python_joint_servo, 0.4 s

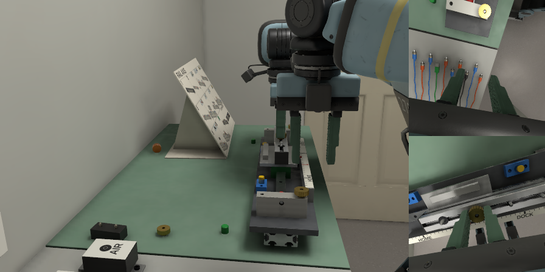R joints 119 11 -86 102 -85 94 95, 411 20 1001, 0 0 -100, -5 -100 0, 23. L joints 140 79 -96 124 -75 103 -44, 369 379 1066, 0 0 -100, -100 0 0, 40. Torso joints 425. Base. Camera 428 964 1268, 17 -94 -28, -98 -17 -3
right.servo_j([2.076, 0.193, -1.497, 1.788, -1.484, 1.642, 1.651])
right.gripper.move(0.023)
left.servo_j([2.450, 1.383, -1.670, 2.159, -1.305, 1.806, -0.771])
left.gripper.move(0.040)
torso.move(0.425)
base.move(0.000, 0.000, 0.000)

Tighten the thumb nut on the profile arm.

right.servo_j([2.078, 0.193, -1.500, 1.788, -1.481, 1.640, 1.780])
right.gripper.move(0.000)
